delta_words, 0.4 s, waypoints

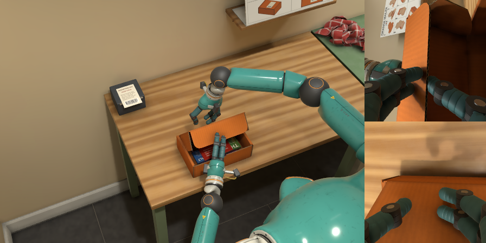R 50 1224 1027, -25 97 3, 88 21 42, 30, tips 0 -25 145, 12 24 147, -12 21 146. L 107 1214 925, 15 -17 97, -8 98 19, 6, tips 0 7 145, 12 -11 146, -12 -20 149. Base. Camera 1364, -2 77 64, 100 2 0

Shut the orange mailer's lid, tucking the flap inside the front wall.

R right 3 down 4 near 3 tipnear 1 open 3i500500500m500508502 L right 1 down 12 near 1 tipnear 10 ccw 5 tipright 5 open 19t500517500i500487501m500492498 B501500500
